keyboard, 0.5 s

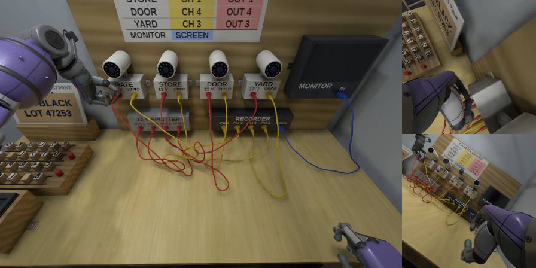R 299 433 108, -5 82 57, -7 -57 82, 12, tips 17 28 107, 17 67 108, 6 43 74, -10 40 66. L -278 300 511, 80 54 26, 58 -81 -7, 0, tips 16 -36 106, 18 -56 109, 6 -45 63, -10 -43 56. Base. Head 0 43. Camera 515, 0 68 74, 100 0 0

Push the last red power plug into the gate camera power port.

L> w1 thumb 1 0 0
